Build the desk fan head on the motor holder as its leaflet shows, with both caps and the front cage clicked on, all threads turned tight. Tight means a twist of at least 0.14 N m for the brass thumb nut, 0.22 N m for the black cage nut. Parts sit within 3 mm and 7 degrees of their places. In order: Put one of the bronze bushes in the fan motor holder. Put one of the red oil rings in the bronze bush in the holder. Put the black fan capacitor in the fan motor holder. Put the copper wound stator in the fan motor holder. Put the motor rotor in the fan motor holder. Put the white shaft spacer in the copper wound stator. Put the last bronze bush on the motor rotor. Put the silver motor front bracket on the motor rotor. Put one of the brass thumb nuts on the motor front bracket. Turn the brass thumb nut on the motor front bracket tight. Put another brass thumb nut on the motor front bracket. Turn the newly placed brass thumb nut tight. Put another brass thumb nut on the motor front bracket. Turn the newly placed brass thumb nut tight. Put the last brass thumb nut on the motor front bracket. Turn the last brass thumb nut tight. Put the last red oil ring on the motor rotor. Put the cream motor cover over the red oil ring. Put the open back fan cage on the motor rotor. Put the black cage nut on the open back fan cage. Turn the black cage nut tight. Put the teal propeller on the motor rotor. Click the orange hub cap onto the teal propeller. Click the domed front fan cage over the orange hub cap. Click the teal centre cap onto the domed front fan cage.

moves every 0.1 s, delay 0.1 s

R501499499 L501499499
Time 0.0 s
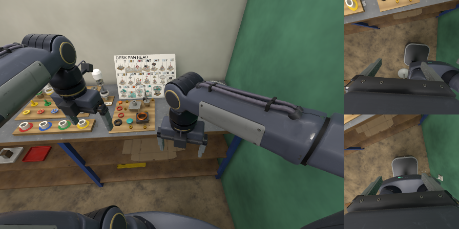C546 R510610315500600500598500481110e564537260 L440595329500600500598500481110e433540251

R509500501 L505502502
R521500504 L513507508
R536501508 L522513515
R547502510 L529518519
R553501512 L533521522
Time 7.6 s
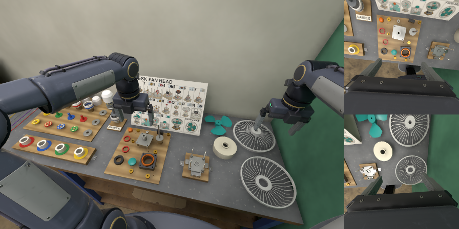C546 R595613339500600500598500480110e581541263 L467615351500600500599500486110e430543283

L482526518500483500500
L482530519501481500500
L483530518501481500460
R500499498 L483532517501481500460
L484533517500481500464
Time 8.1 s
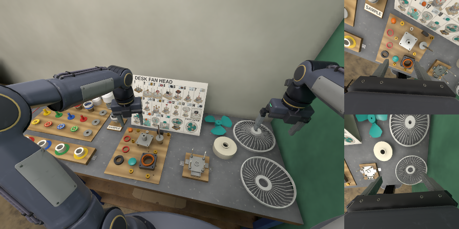C546 R595613339500600500598500480110e582541263 L458630361500600500598500519070e429546291

L485533515500481500500
L486536514501480500500
L488536512501481500500
L490538510500481500500
L493537508501481500500
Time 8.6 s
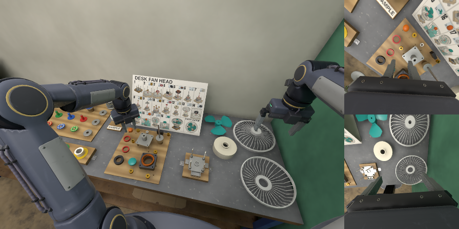C546 R595613339500600500598500480110e582541263 L451650368500600499586500552034e429551303

L494538505501481501500
L496534502500484501500
L498528501500488500500e499513516
L500519500501493500500
L500512499
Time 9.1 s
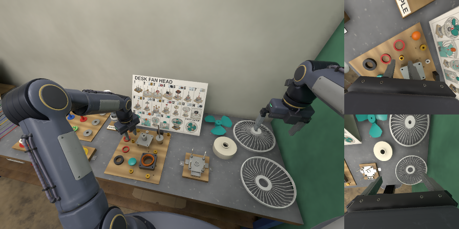C546 R595613339500600500598500480110e582541262 L448668371500600499567501574034e430559313

L500505499
hold
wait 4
L499499499
L498499499
hold
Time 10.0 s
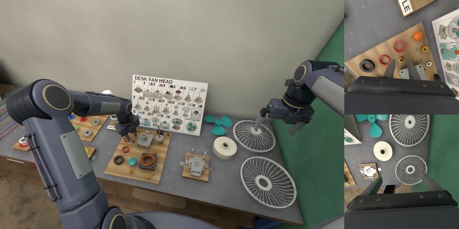C546 R595613339500600500598500480110e582541262 L448670371500600500567500575034e429560315

hold
hold
L502509499
L502517499500500499500
L502518498
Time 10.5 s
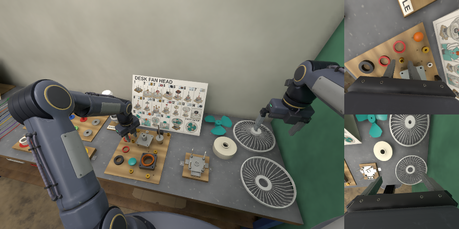C546 R595613339500600500598500480110e582541263 L448673371500600500567500575034e429560315

L500512499
L500506499
hold
hold
L500499499500500500466
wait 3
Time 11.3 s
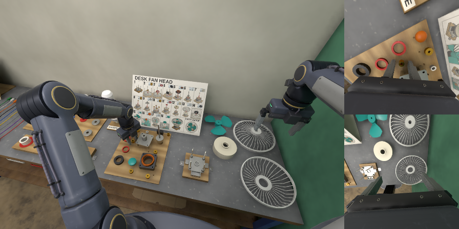C546 R595613339500600500598500480110e582541262 L449677371501600500567500575034e430563318

hold
hold
hold
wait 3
L500487499
L500473499
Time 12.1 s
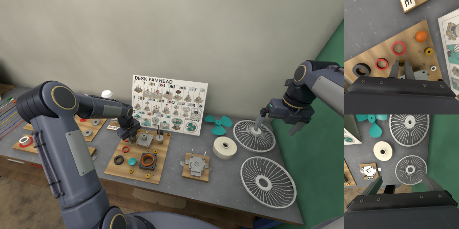C546 R595613339500600500598500480110e582541262 L449677371501600500567500575015e430563318

L502461498500498500500
L506455497500496500500
L515452494500494500500
L524457489500494500500
L533464485499493500500
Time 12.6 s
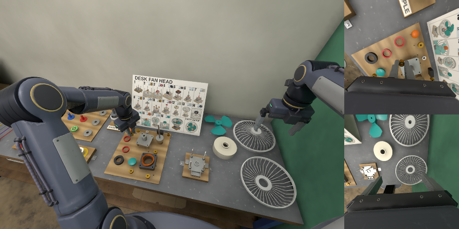C546 R595613339500600500598500480110e582541262 L451658370501600500562499578015e431554308

L540472483499493500500
L545479481500493500500e511492493
L546486480500493500500e511495496
L548491479500493500500
L549494479500494500500
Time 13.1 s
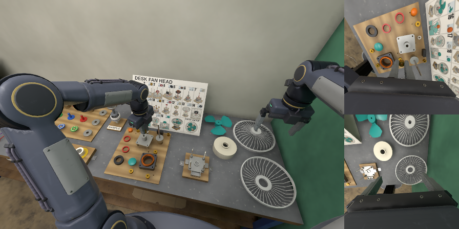C546 R595613339500600500598500480110e582541263 L473644361500600500552500586015e437548302

L550497479500494500500
L548499480500493499500
L549501479500493499500
L549503478500493500500
L549507479500493500500
